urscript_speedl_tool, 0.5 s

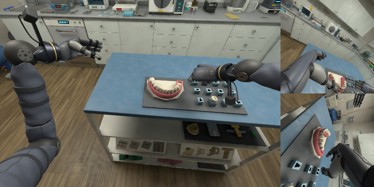R 275 401 467, 20 79 58, -95 0 32, 23, tips 15 20 124, 15 74 126, 6 43 74, -10 40 66, -21 39 60. L -159 233 454, 92 35 17, 19 -5 -98, 96, tips 15 12 123, 21 -106 124, 4 -106 125, -13 -107 122, -28 -104 102. Camera 523, 0 72 69, 100 0 0

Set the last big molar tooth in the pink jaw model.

speedl(in_tool([0.033, -0.180, -0.009, -0.25, -0.01, -0.31]), a=5) # right
rq_move(191) # right
set_thumb([0.000, 0.000, 0.000]) # right
set_index([0.000, 0.000, 0.000]) # right
set_middle([0.000, 0.000, 0.000]) # right
set_ring([0.000, 0.000, 0.000]) # right
set_little([0.000, 0.000, 0.000]) # right
speedl(in_tool([0.000, 0.000, 0.000, 0.00, 0.00, 0.00]), a=5) # left
rq_move(0) # left
set_thumb([0.000, 0.000, 0.000]) # left
set_index([0.000, 0.000, 0.000]) # left
set_middle([0.000, 0.000, 0.000]) # left
set_ring([0.000, 0.000, 0.000]) # left
set_little([0.000, 0.000, 0.000]) # left
